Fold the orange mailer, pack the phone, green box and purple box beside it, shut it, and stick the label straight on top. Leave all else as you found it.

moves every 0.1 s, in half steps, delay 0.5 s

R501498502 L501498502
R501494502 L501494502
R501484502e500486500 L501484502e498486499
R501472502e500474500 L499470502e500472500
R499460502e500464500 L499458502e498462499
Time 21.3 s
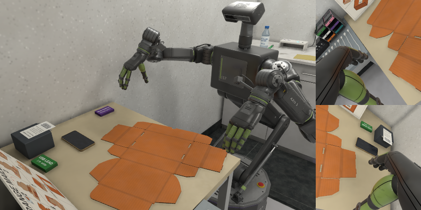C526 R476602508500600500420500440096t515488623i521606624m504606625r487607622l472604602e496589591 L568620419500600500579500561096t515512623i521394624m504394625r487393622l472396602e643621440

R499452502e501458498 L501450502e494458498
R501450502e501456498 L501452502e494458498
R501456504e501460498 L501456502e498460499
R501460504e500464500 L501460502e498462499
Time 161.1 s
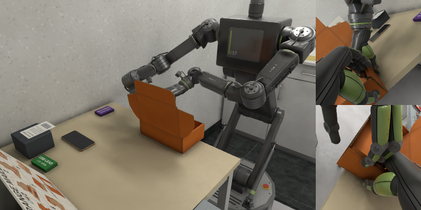C526 R491647497499600500573501432007t515548623i521570625m504571624r488570621l473570609e505602576 L507635507466591479578540548053t515486624i521420625m504417623r488419622l473417609e596603474

Rt504531483i500483495m501492498r500495499l500498500 L503488497m500505503
Rm500492497r500494499 L503474497e491484493
Rl500498500 L507464498e493480490
Rt504529483i499483495m500492497 L533462495m500498499
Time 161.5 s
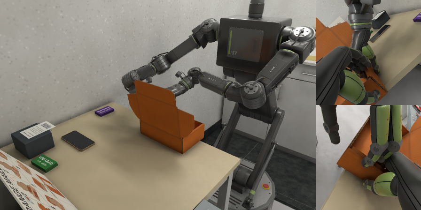C526 R491647497499600500573500432007t515549623i521570625m504570624r488570621l473570609e505602576 L507635507465591478578541548053t515486624i521420625m504418624r488419622l473417609e596603474

Rr500494498 L558468487
Rl500500499 L569472484500502500500
R505498497 L570474478m500498499
R515498490500504500500 L574480450499500502500e553496442
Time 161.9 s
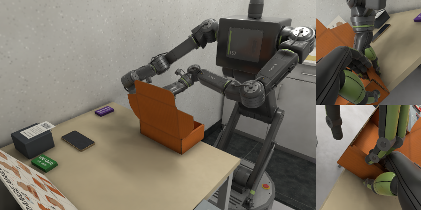C526 R491647497500600500573500432004t515551623i521569625m504570624r488569621l473569609e505602576 L507631506468592480579538549050t515486624i521420625m504423627r488419622l473417609e595601472

R526498480500506500500 L578488422497498503500e575492425
R534498476500506500500 L582490407497496503500e592490424
R533498478 L583490405496496505500e602488431
R533498478499504502500 L582490407496496505500e609482437
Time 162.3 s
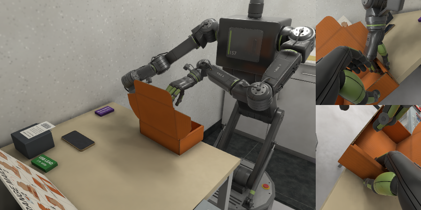C526 R492647497500600500573500432003t515551623i521569625m504569624r488568621l473569609e505602576 L523624502467592480579538548052t515486624i521420625m504420625r488419622l473417609e602602464

R531498478499506502500 L582492409496494505500e615476445
R531498479500506500500 L582490409496496505500e624468456
R531498478498506499500 L582490409497496503500e630460466
R531498478499506502500 L582490409496496505500e633454479
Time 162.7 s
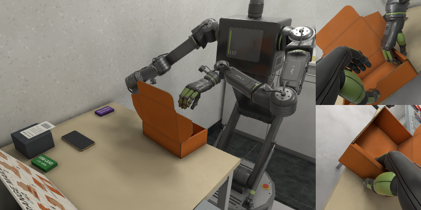C526 R497647492500600500571500429003t516551623i520569625m504569624r488567620l473569608e507603575 L538622483464591478576542549052t515486624i521420625m504419625r488419622l473417609e622599448

R531498479500504500500 L580490408496496505500e636448490
R520498489500502500500 L580490408496496505500e634442504
R507498498 L580490408496496505500e628440519
Rt503528484i500482494l500499501 L581492410496496505500e616438530
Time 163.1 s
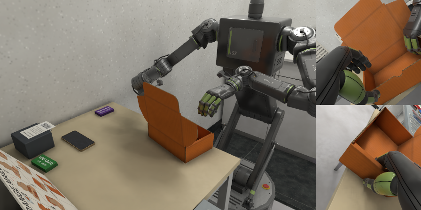C526 R505647486500600500567500426003t516551623i520570625m504569624r488567620l473569608e508605573 L557619460461588474573547550052t515486624i521420625m504419625r488419622l473417609e649593437

R499498502 L575492417496496505500
L546494448
Rl500501500 L515496483498498499500
hold
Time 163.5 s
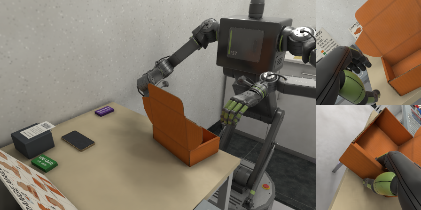C526 R508647484500600500566500425003t516551623i520570625m504569624r488567620l473569608e509606571 L573617442459586470570551551052t515486624i521420625m504419625r488419622l473417609e679580437

hold
hold
Rt502528484l500499500
R501496504 L501498504
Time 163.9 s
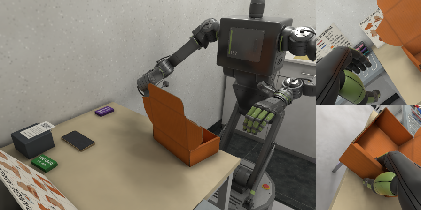C526 R508647484500600500566500425003t516551623i520570624m504569624r488567620l473568609e509606571 L583616430458585468568553551052t515486624i521420625m504419625r488419622l473417609e693572442

R503496505 L498498506
hold
hold
hold
B503499501
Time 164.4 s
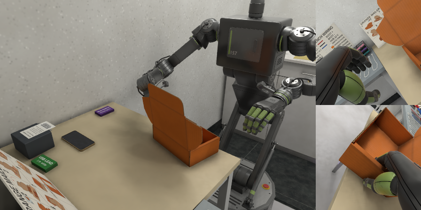C526 R508647484500600500566500425003t516551623i521570624m504569624r488567620l473569609e509606571 L583616430458585468568553551052t515486624i521420625m504419625r488419622l473417609e693572442

B511497502
R498498501 B522494504
B531491505
Rt502527484i500481494l500501500 B539489507
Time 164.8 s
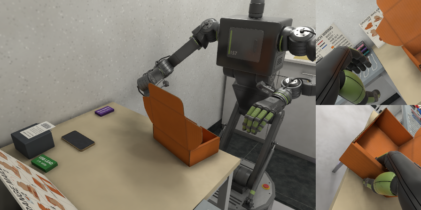C526 R508647484500600500566500425003t516551623i521570624m504569624r488567620l473568609e509606571 L583616430458585468568553551052t515486624i521420625m504419625r488419622l473417609e692572442

B546487508
B551486509
Rl500499500 L500498500 B554486509
B555485510
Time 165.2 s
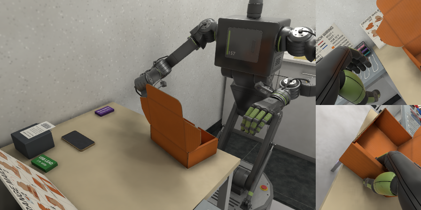C526 R502646479499600500567501426003t516551623i521570624m504569624r488567620l473568609e501606566 L577616426458585467567553552052t515486624i521420625m504419625r488419622l473417609e686573438

B554485510
B551486509
Rt501527485r501496499l499501500 B547487508
B541488507
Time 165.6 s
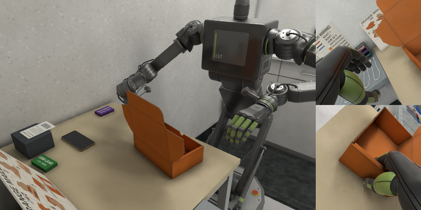C526 R484647463500600500569500428003t516551623i521570624m504569624r488567620l473569609e482606550 L560616412459585466566553554052t515486624i521420625m504419625r488419622l473417609e670572427

B533491506
B524494504
B514496502
hold
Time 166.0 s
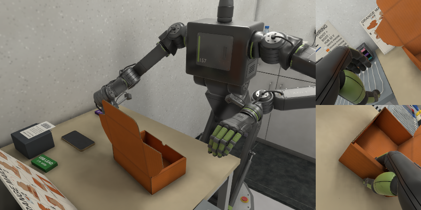C526 R464647445500600500571500430003t516551623i521570624m504569624r488567620l473569609e462606534 L542616396460585465564553556052t515486624i521420625m504419625r488419622l473417609e653572416

hold
hold
hold
hold
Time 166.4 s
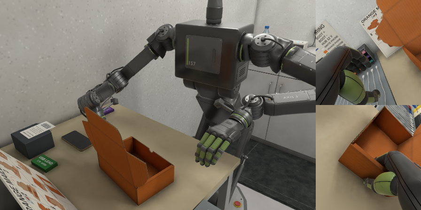C526 R457647438500600500572500431003t516551623i521570624m504569624r488568621l472569609e452606526 L536616390461585465563553556052t515486624i521420625m504419625r488419622l473417609e645572411

hold
hold
hold
hold
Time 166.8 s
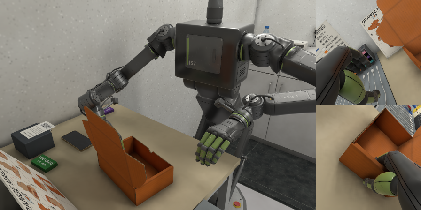C526 R458647439500600500572500430003t516551623i521570624m504569624r488567621l472569609e452606526 L537616391461585464563553556052t515486624i521420625m504419625r488419622l473417609e645572411

hold
R498498499500496500500
R496498499500490500500
R494498498500488500500
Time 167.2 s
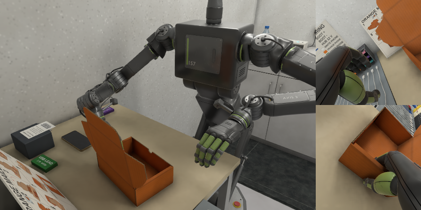C526 R458647438500600500572500431003t516551623i521570624m504569624r488567621l472569609e452606526 L536616390461585465563553556052t515486624i521420625m504419625r488419622l473417609e645572411

R495498496500488500500
R496498499500490500500
R496496499498490499500
R496496499498488501500
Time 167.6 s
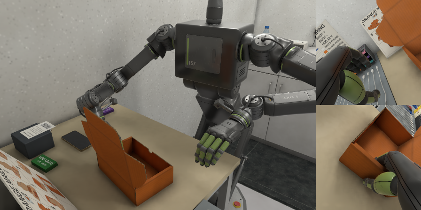C526 R457647438500600501574500433003t516551623i521570625m504569624r488567621l472569609e452605524 L537616390461585465563553556052t515486624i521420625m504419625r488419622l473417609e645572411

R496498499499490502500
R498498499500494500500
hold
Rt501526486
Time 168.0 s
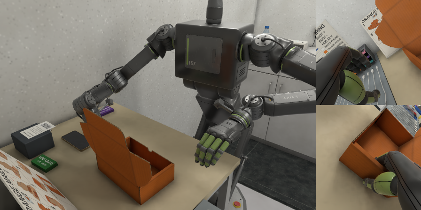C526 R456647437500600500580500439003t516551623i521570625m504569624r488567621l472569609e452604521 L537616390461585465563553556052t515486624i521420625m504419625r488419622l473417609e645572411

hold
Rt500520490i500485496m500494498r500497500
Rt500507497i500495499m500498499r500499500
Rt500499500i500501500m500501500r500501500l500501500
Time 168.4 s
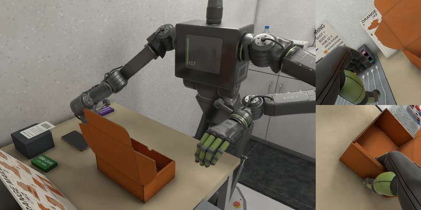C526 R456647437500600500583500443003t516551623i521570625m504569624r488567621l472569609e452603520 L537616390461585465563553556052t515486624i521420625m504419625r488419622l473417609e645572411

Rt500497500i500503500m500503500r500503500l500504500
Rt500495500i500505500m500505500r500505500l500506500
Rt499471501i500518501m500517501r500514501l500515500
Rt499467500i500518500m500516501r500514501l501511500
Rt499472500i500510500m500509501r499509500l500506499
Ri500499500m500498501r499501500
Ri500493500m500494500
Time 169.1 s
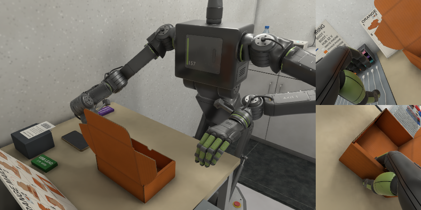C526 R456647437500600500582500443009t516548623i521573625m504571624r488569621l472572609e452603520 L537616390461585465563553556052t515486624i521420625m504419625r488419622l473417609e645572411

Ri500492500
hold
hold
R499488502
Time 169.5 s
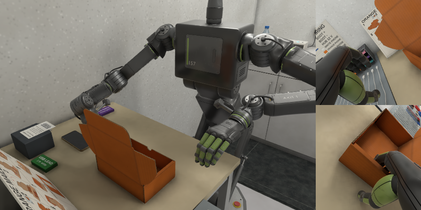C526 R456647437500600500583500443056t515516624i521589625m504586625r488583622l473583609e452603520 L537616390461585465563553556052t515486624i521420625m504419625r488419622l473417609e645572411

R499474502
R499458502
R501448502
R501438502
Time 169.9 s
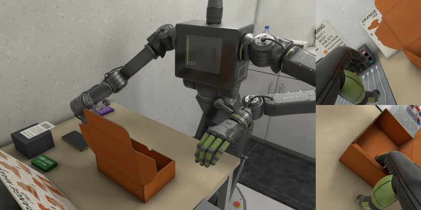C526 R456647437500600500582500443052t515513624i521581625m504581625r487581622l472583609e452603520 L537616390461585465563553556052t515486624i521420625m504419625r488419622l473417609e645572411

R499432502
R499430502
R499432502
R501458502
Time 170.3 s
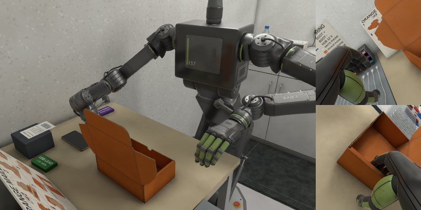C526 R456640437500600500582500443052t515513624i521580625m504580625r487581622l472583609e450601520 L537616390461585465563553556052t515486624i521420625m504419625r488419622l473417609e645572411

hold
R499498502
hold
hold
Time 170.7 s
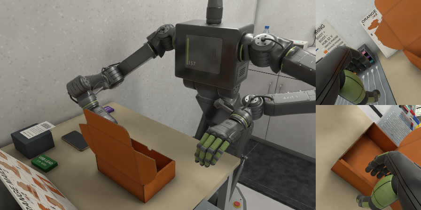C526 R456626437500600500582500443052t515513624i521580625m504580625r487581622l472583609e448596518 L537616390461585465563553556052t515486624i521420625m504419625r488419622l473417609e645572411

Rt500497501i500504501m500501501r500498499
Rt500489501i501511501m501508501r501485495l501493500
Rt500481500i502520500m502517501r502466478l503475494
Rt500479498i502519498m502522499r502464459l507456472
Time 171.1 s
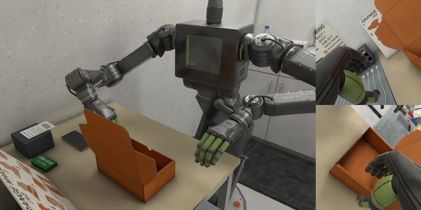C526 R456622437500600500582500443052t515513624i521580625m504580625r487581622l472583609e447595518 L537616390461585465563553556052t515486624i521420625m504419625r488419622l473417609e645572411

Rt500485498i501511499m502518499r500477455l505465457
Ri501506498r500494470l502484460
Rr501499486l500498481
hold
Ri500501500r501499497l501500498
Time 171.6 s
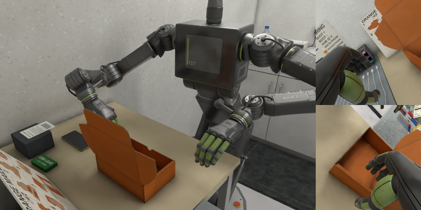C526 R456622437500600500582500443081t515499625i522597626m505593626r490555608l475565606e447595518 L537616390461585465563553556052t515486624i521420625m504419625r488419622l473417609e645572411

Re511514491
Re526530480
Rl500500499e534536474
Rl500500499e537534471
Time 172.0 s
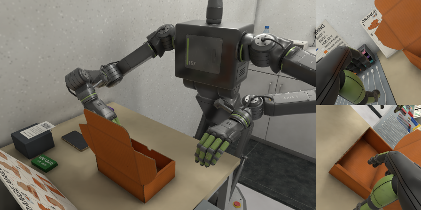C526 R456622437500600500582500443096t515488623i524605624m507606625r489541568l478538563e447595518 L537616390461585465563553556052t515486624i521420625m504419625r488419622l473417609e645572411

Re540532470
Rl500501499e540528468
Re543524466
Re543520466
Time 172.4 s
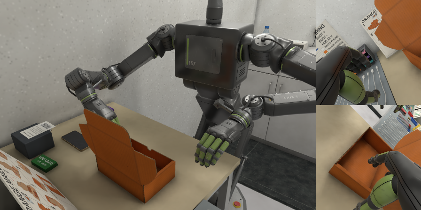C526 R456622437500600500583500443096t515488623i524606624m507606625r490540566l479538561e452600515 L537616390461585464563553556052t515486624i521420625m504419625r488419622l473417609e645572411

R499498504e528512475
hold
hold
hold
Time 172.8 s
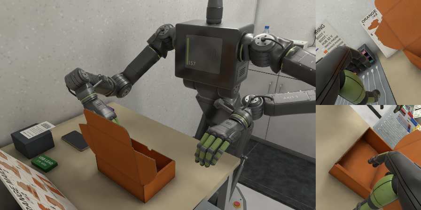C526 R456622437500600500582500443096t515488623i524606624m507606625r490540566l478539560e461607508 L537616390461585465563553556052t515486624i521420625m504419625r488419622l473417609e645572411

hold
R493498533500526500500i500497501e487518548
R486498567500550500500t500505502i500495502m500497501r500500499e472532600
R484498581500558500500t500501500i500498501m500499500r499500500e468528622
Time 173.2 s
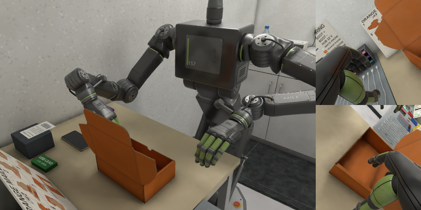C526 R456622437500600500583500444096t515488623i524606624m507606625r490540566l478539560e465609505 L537616390461585465563553556052t515486624i521420625m504419625r488419622l473417609e645572411

R484498579501558498500t500506502i500496501m500496500r500500499l501500499e472516623
R475500566499558498500t500499500i500501500m500499500r500500501l501500500e486512602
R465500552498558499500t500499500
R450500538500558500500i500503499
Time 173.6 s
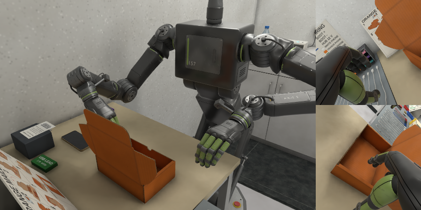C526 R454622444499600500570501429096t515489623i524604625m507606626r490540566l478539560e462613516 L537616390461585465563553556052t515486624i521420625m504419625r488419622l473417609e645572411

R439500526501558498500
R430502520501560498500
R427502517500558500500m500500499r500500499
R425500514499558502500
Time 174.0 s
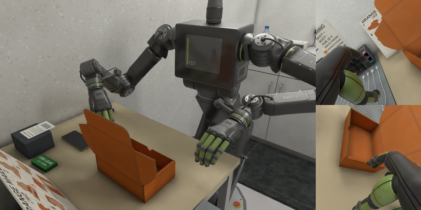C526 R449622458499600499532499405096t515491624i524602625m507604626r490540566l479539560e459616538 L537616391461585464563553556052t515486624i521420625m504419625r488419622l473417609e645572411

R427502515501558502500e504504495
R430506514502556501500
R435514511500552500500
R447536510499542502500
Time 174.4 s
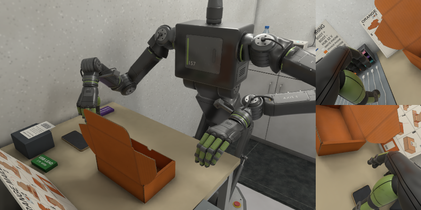C526 R434623463500600499487499401096t515490624i524604625m507604626r490540566l479539560e460617544 L536616390461585465563553556052t515486624i521420625m504419625r488419622l473417609e645572411

R464552509499530502500
R482536505
R496510501500504500500
R502500501
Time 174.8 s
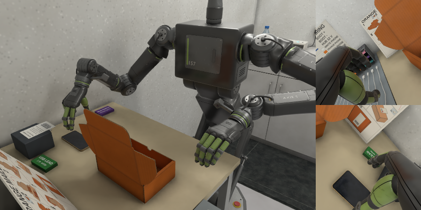C526 R418625466500600499447500415096t515490624i524604625m507604625r490540566l479539560e460617543 L536616390461585464563553556052t515486624i521420625m504419625r488419622l473417609e645572411

hold
hold
hold
R507532506
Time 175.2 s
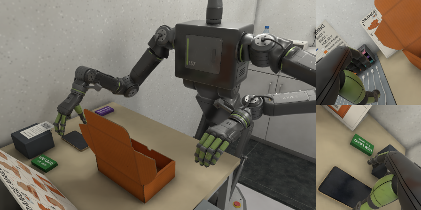C526 R412632467500600499435499424096t515490624i524604625m507604625r490540566l479539560e463620543 L536616391461585464563553556052t515486624i521420625m504419625r488419622l473417609e645572411

R512562510
R510562509
R505548505
R501536502
R501526502
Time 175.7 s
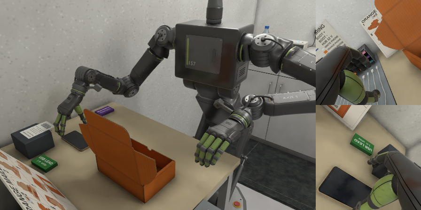C526 R413635467500600499436499424096t515490624i524604625m507604625r490540566l479539560e464621544 L536616390461585464563553556052t515486624i521420625m504419625r488419622l473417609e645572411

R501512502
hold
R501504502m500500501
hold
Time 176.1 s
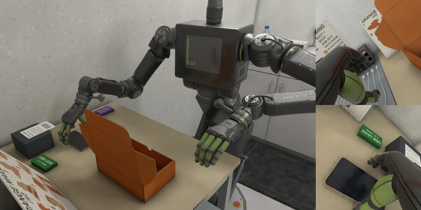C526 R414647468500600499436500424096t515490624i524604625m507604625r490540566l479539560e469624547 L536616391461585464563553556052t515486624i521420625m504419625r488419622l473417609e645572411

Rt500507501i500493501m500493501
Rt500513501i500486501m500487501
R501506502t500513500m500487500
Rt500512500i500490499m500488500
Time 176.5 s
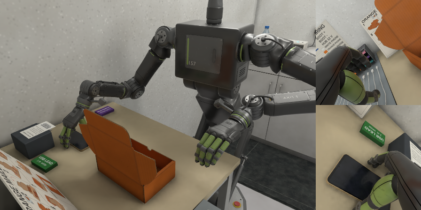C526 R414648468499600499436498424096t515490624i524604625m506604625r490540566l479539560e470624547 L537616391461585464563553556052t515486624i521420625m504419625r488419622l473417609e645572411

Rt500512500i500492499m500488500
Rt501507501i500499500m500498500l500500499
Rt501514501i500496501m500495500r500500497l500500497
R501506502t501520500i499493500m500495500
Rt501519500i499492500r500500497l501500497
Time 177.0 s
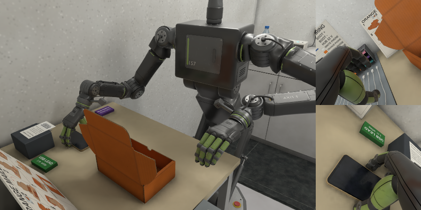C526 R414648468499600499436499423076t515500624i524590626m506592625r490540566l479539560e469624547 L537616391461585464563553556052t515486624i521420625m504419625r488419622l473417609e645572411

Ri499491500m500494500r500500497l501501498
Rt501518500m500493500l501501498
Rr500500497l500500498
R499504502r500500497l500500498
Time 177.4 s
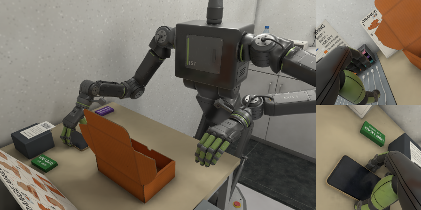C526 R415648468500600499436499423070t515503624i523588625m507588625r490540563l479539557e469624547 L537616391461585464563553556052t515486624i521420625m504419625r488419622l473417609e645572411

hold
R501506502r500501498l500501498
hold
hold
Rr499501499l500501499
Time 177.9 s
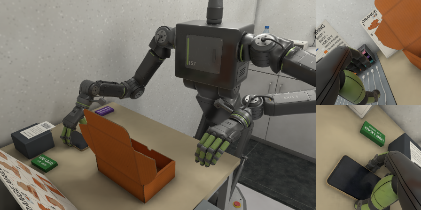C526 R415648468500600499436499423069t515503624i523587626m507588625r490540560l479540554e469624547 L537616391461585464563553556052t515486624i521420625m504419625r488419622l473417609e645572411

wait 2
R499488502r500501499
R501470502
R500434500
R504406499
R516406494
R531424486
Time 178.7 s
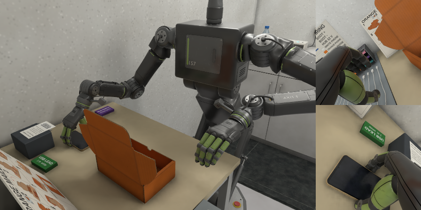C526 R415648468500600499436500424069t515504625i523588626m507588625r490541557l478542551e469624547 L537616391461585464563553556052t515486624i521420625m504419625r488419622l473417609e645573411

R553450475
R572472466
R587486458
R592492453
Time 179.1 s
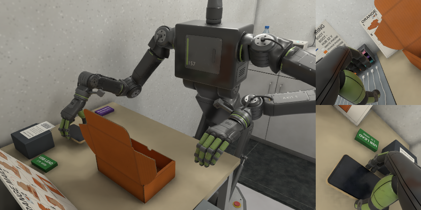C526 R415633468500600499436499424069t515504625i523588626m507588625r490542556l478542551e464620544 L536616391461585464563553556052t515486624i521420625m504419625r488419622l473417609e645572411

R591496451
R588498446500500500500
R586500439
R580500435
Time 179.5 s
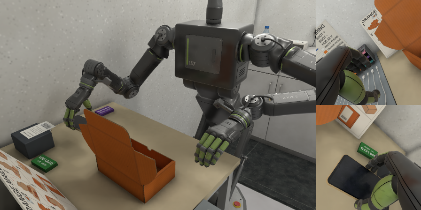C526 R428624461500600499435499424069t515504625i523588626m507588625r490542556l478542551e465621537 L536616390461585464563553556052t515486624i521420625m504419625r488419622l473417609e645572411

R577500432e524494438
R578498430e501478444
R578500430e484466446
R576500430e483460443
